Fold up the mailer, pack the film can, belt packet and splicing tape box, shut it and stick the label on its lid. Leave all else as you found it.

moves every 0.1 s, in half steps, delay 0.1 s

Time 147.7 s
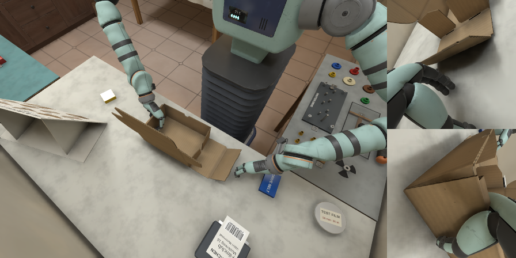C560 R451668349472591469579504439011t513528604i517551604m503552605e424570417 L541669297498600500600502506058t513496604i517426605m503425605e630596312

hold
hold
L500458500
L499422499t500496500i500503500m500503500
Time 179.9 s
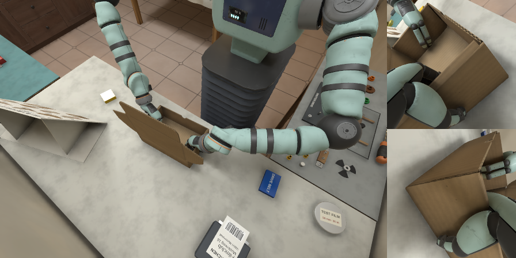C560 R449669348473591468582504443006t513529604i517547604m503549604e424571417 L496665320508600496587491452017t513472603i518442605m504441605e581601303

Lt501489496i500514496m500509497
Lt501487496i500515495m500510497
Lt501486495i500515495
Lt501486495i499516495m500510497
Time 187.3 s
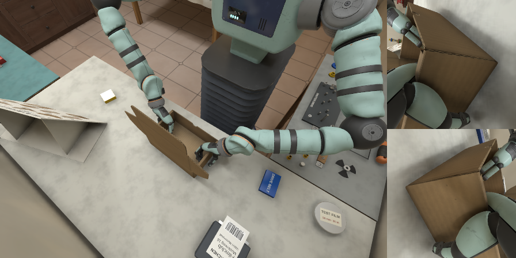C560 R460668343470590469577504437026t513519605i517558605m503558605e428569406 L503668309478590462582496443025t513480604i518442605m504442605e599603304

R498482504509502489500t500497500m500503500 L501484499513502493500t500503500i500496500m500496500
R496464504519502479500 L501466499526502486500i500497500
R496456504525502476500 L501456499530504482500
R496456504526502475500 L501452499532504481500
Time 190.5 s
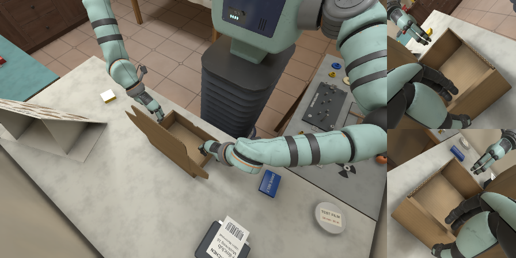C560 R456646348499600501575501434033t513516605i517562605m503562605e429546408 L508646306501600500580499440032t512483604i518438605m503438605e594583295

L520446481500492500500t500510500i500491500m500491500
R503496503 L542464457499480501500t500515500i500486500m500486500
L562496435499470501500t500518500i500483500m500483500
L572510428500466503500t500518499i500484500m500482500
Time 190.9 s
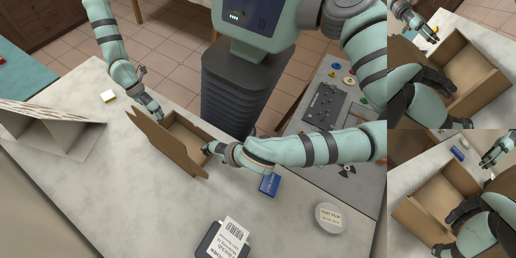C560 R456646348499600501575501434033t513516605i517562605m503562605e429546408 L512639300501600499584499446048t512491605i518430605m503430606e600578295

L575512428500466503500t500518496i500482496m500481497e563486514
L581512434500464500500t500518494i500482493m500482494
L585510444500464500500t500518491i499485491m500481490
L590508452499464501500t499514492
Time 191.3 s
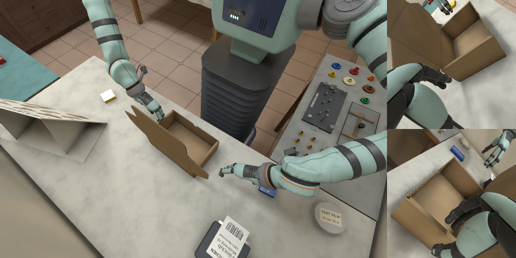C560 R456646348499600501575501434033t513516605i517562605m503562605e429546408 L529642284499600500596501471080t512512602i518410604m503408603e615575298

L594506460499464501500i500491493
L597504468499466501500t500503497
L598504472500466503500t501501499
L600504474500466503500
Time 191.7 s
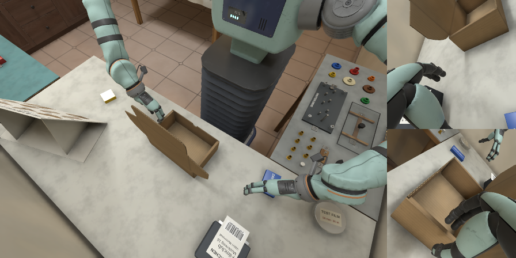C560 R456646348499600501575501434033t513516605i517562605m503562605e429546408 L547644276498600499600502494080t512525595i517398596m503395596e631569305

L600504474500466500500
L600504474500466500500
L600504474499466501500
L600504474499466501500
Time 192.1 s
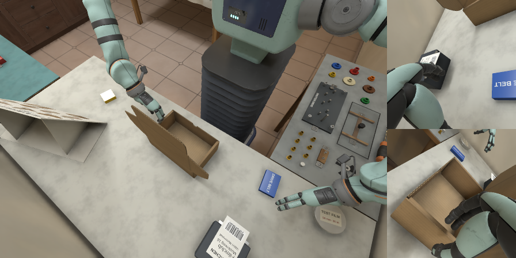C560 R456646348499600501575501434033t513516605i517562605m503562605e429546408 L572646268497600499597503524080t513526594i518396595m503395595e641563313

L600504474500466500500
L598506475500464500500
L591510477499466501500e521504522
L563530484499478501500e519534517
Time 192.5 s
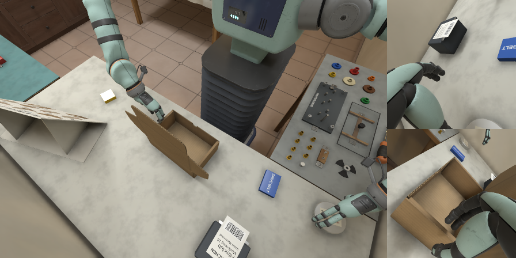C560 R456646348499600501575501434033t513516605i517562605m503562605e429546408 L591647263496600498589504546080t513526594i518396595m503395595e647558319

L533548496500492500500e514558509
L513534502500498500500
hold
L498498504
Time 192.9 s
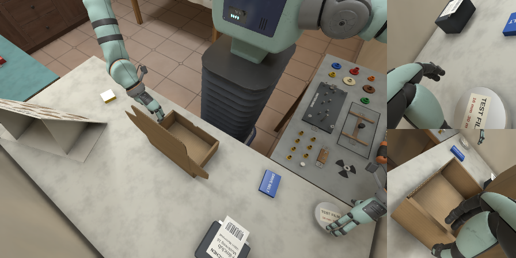C560 R456646348499600501575501434033t513516605i517562605m503562605e429546407 L603655259495600497582505557080t513526594i518396595m503395595e650566322

hold
hold
hold
L500496503
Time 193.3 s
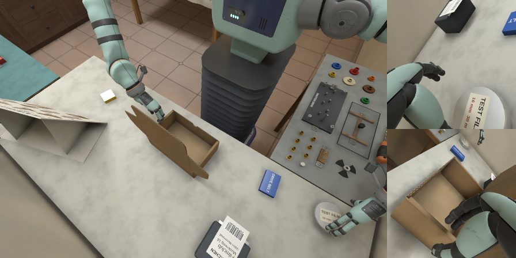C560 R456646348499600501575501434033t513516605i517562605m503562605e429546408 L602655259496600497582505557080t513526594i518396595m503395595e650566322

L501494504
hold
hold
hold
L500518500500498500500t500499500i500502501m500501500
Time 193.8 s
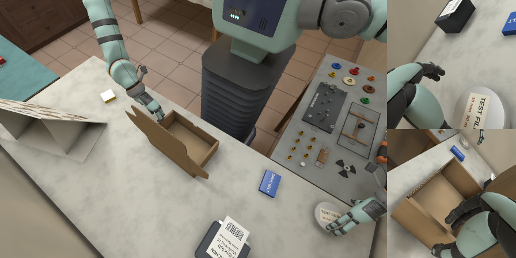C560 R456646348499600501575501434033t513516605i517562605m503562605e429546407 L603655260496600497582505557080t513526594i518396595m503395595e651566322

L501542499t500495503i500504502m500502501
L501550499t500499501i500501501m500501500e498560504
L500544500t500495503i500503502m500502501e498558507
L500534503t500491504i500506503m500503501e496542504
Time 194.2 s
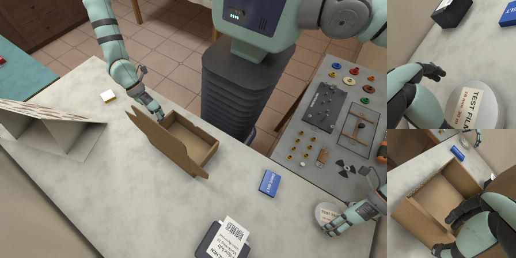C560 R456646348499600501575501434033t513516605i517562605m503562605e429546407 L603663259496600497581505558080t513523596i518398596m503396596e650574322

L500522503t500488506i500509504m500505502e494526500
L498510504t500502499i500499500m500499500e496514498
Lt500507497i500495498m500499501e500506503
L500496503t500509495
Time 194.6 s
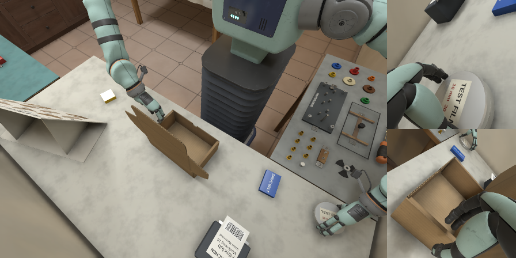C560 R456646348499600501575501434033t513516605i517562605m503562605e429546408 L603669259496600497581505558080t513515600i518404599m503399597e649581323

Lt500502499i500502501m500502501
Lt500496502i500506503m500505503
Lt500496503
Lt500496502i500504502m500504503
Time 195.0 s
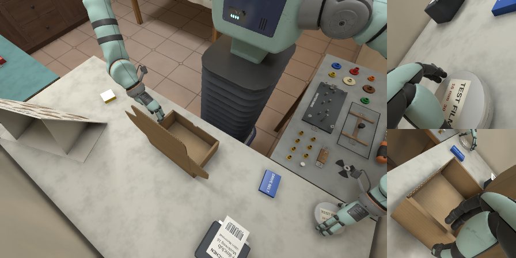C560 R456646348499600501575501434033t513516605i517562605m503562605e429546407 L603669259496600497581505558080t513522596i518400598m503398598e650581323

Lt500497502i500502502m500504503
Li500502502m500504503
Lt500498501i500502502m500505503
Lt500498501i500505503m500505503
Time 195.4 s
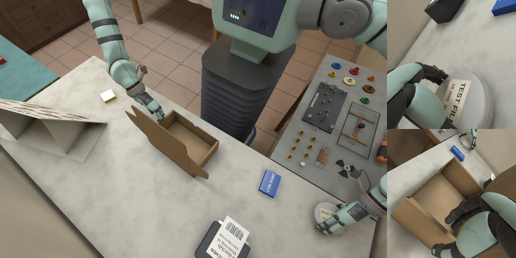C560 R456646348499600501575501434033t513516605i517562605m503562605e429546407 L603669259496600497581505558080t513517600i518405601m503404602e650581323

Lt500497502i500501501m500505503
Lt500497502i500501500m500505502
Lt500496502m500506500
Lt500495502i500506502m500502500
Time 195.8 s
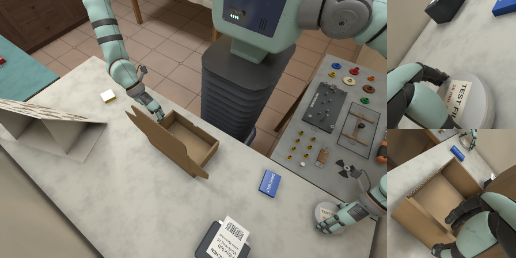C560 R456646348499600501575501434033t513516605i517562605m503562605e429546407 L603669259496600497581505558080t512516601i518406602m503409605e650581323

Lt500488503i500509503m500503500
Lt500481505i500512504m500505501
Lt501478505i500512504m500506501
hold
Lt501480505
Lt500481504
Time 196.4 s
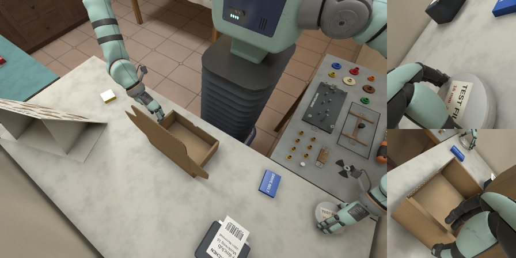C560 R456646348499600501575501434033t513516605i517562605m503562605e429546407 L603669259495600497581506558080t513514602i518409603m503411605e650581324

hold
R500492503 L500494503
R497470506 L497470503
R493450513500502500500 L491442505
R484458532499512499500 L464440523500508500500t500484503i499513504m501509501
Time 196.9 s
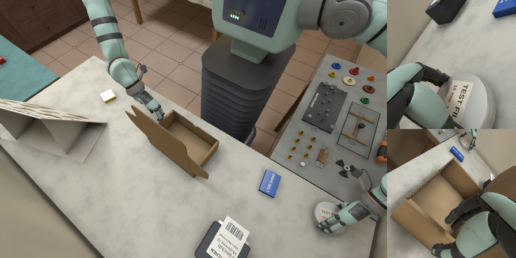C560 R456643348499600501575501434033t513516605i517562605m503562605e429544408 L602667259496600497581505558080t513512602i518409603m503410605e650579323

R473476550499524499500 L433452542500516500500
R466488560499528499500 L414464549500518500500
R468492556499526499500 L408474552500520500500
R481496535500516500500e495496530 L406478552500522500500e468476467
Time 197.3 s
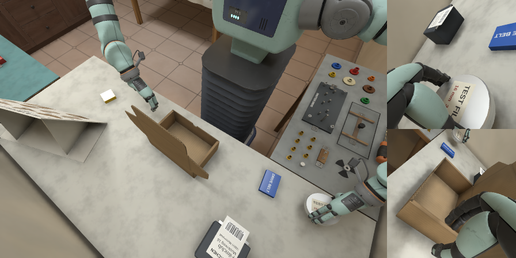C560 R451637357500600500564500423033t513516605i517562605m503562605e427538420 L590657266496600497586505550080t513512603i518409603m503409605e649567320

Re498498510 L406480552500522500500
L407480550501520501500
L407478553501520501500
L405478555500522500500
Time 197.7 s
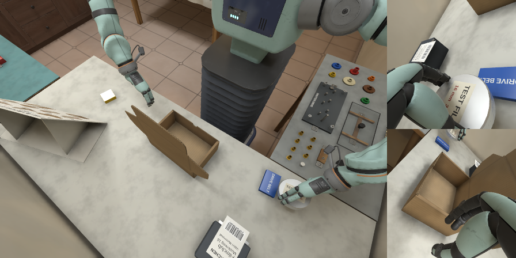C560 R448637361500600500558500419033t513516605i517562605m503562605e426537425 L569653277495600498593505536080t513512603i518409603m503409605e642564314

L405478555500522500500
L405478555500520500500
L405478555500520500500
L407478553501520501500t499485503m501511501
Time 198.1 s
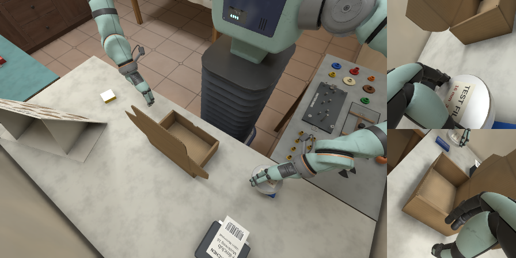C560 R448637361500600500558500419033t513516605i517562605m503562605e426537425 L549649289496600499598504520080t513512603i518409603m503409605e635571308

L408480552501520501500
R500498503 L408480552499520501500
L408478555499522501500
L408478555501522501500
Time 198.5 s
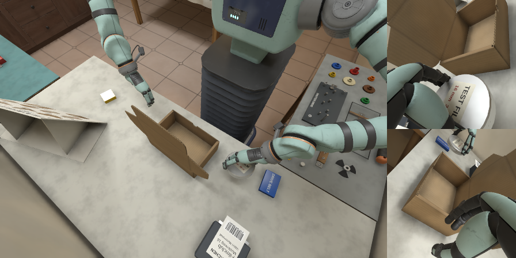C560 R448637361500600500559500419033t513516605i517562605m503562605e426537425 L528646300496600499600504505080t513512602i518409603m503409605e623580302

L408478552501520501500
L407478553500520500500
L408480552499520501500
L413490550500520503500
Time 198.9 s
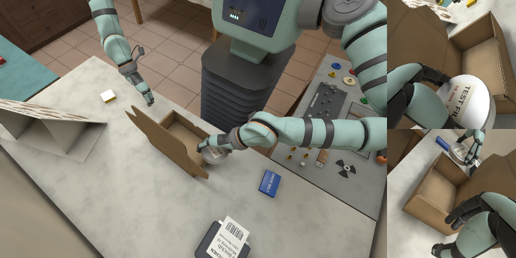C560 R448637361500600500559500419033t513516605i517562605m503562605e426537425 L507642311496600501599504488080t513512602i518409603m503410605e603585297

L423506546501520501500
L451530530500512500500
L480554514
L498566504
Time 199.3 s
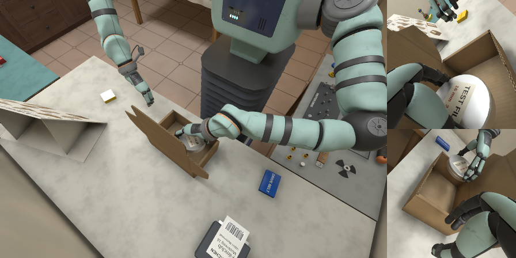C560 R448637362500600500559500419033t513516605i517562605m503562605e426537425 L490644320496600501597504476080t513512602i518409603m503410605e585590298

L504568502
L506566500t498485503i499512503
L503562500
L501548501
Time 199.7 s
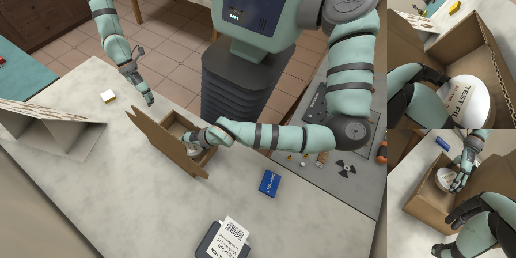C560 R448637361500600500559500419033t513516605i517562605m503562605e426537425 L490660321496600501597505476080t513512602i518409604m503410605e584599302

L503530500
L503514503
L504504502
hold
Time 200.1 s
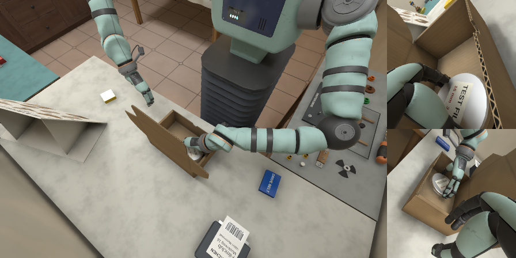C560 R448637362500600500559500419033t513516605i517562605m503562605e426537425 L490667321495600502597505476080t512513602i517410604m504410605e584603304

hold
Lt500488503i500508503m500507501
Lt500496501i500502501m500502500
Lt500501500i500499500m500499500
Li500499500m500499500
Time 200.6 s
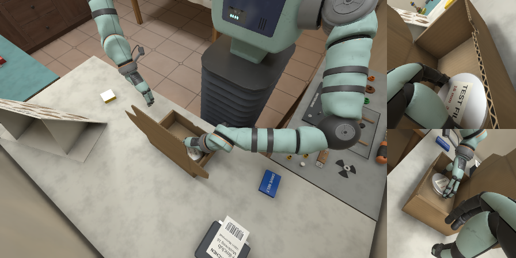C560 R448637362500600500559500419033t513516605i517562605m503562605e426537425 L490667321494600502597506476080t512513602i517409603m503410605e584604304

Lt500502499i500499499m500499499
Lt500501499i500499499m500498498
Lt500504498i500495497m500495496
Lt500509494i500490493m500490493
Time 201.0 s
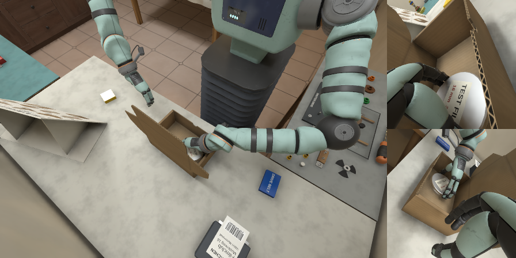C560 R448637361500600500559500419033t513516605i517562605m503562605e426537425 L490668321495600501597505476080t512516601i517407602m503408605e584604304

Lt500506496i501493495m500493495
Lt501502498i501498498m500497498
hold
Lt500498501
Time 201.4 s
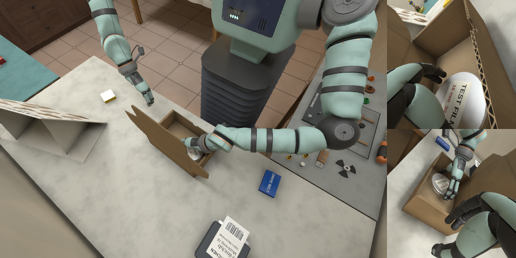C560 R448637362500600500559500419033t513516605i517562605m503562605e426537425 L490668321495600501597505476080t513522597i518400597m503400599e583604304

Li500501501m500500501
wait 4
L503498500
hold
hold
hold
L501462501
L501426501
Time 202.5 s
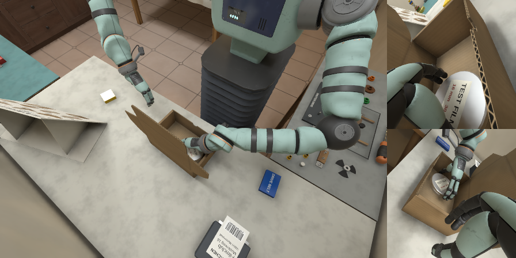C560 R448637362500600500559500419033t513516605i517562605m503562605e426537425 L490668321495600501597505476080t512520598i518401598m503400600e584604304

L503414503
L504416504
L510418510
L521424510500502500500t501498501i500503502m500503502
